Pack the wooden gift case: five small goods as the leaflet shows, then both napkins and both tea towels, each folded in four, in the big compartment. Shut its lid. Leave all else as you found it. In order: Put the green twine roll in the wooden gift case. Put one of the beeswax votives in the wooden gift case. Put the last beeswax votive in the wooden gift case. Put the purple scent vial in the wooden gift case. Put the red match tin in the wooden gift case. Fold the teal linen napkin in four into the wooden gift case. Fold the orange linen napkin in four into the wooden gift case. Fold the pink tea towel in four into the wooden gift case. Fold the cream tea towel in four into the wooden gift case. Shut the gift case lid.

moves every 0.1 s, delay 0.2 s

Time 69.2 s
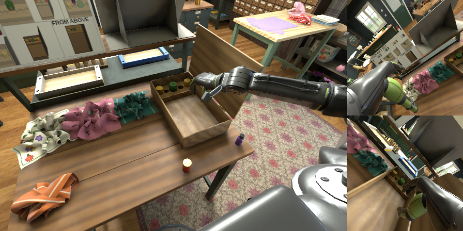C547 R532609376492596526441474577043t515518624i524576626m506576625r490540566l479540559e618559306 L437511345500600499542499409096t515512623i521394624m504394625r487393622l472396602e421502266 E475548

R523503458497493503500
R523503459497493503500
R523502460498494502500
R525503460497493502500
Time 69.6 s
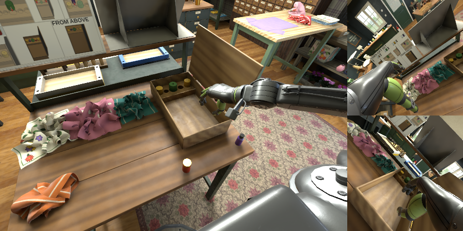C547 R541609358487596523434474571043t515518624i524576626m506576625r490540566l479540559e627548291 L437511345500600499542499409096t515512623i521394624m504394625r487393622l472396602e421502266 E475548

R528504464497493503500
R535506477498498502500
R542508491499504501500
R545510505499507501500
